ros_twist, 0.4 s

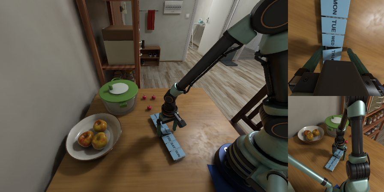R 276 159 20, -6 -3 -100, -15 -99 4, 80. Camera 55 418 518, 68 -38 -63, -49 -87 0

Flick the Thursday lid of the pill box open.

twist: {linear: {x: -0.001, y: -0.012, z: 0.038}, angular: {x: 0.00, y: 0.00, z: -0.02}}
gripper: {position: 0.080}
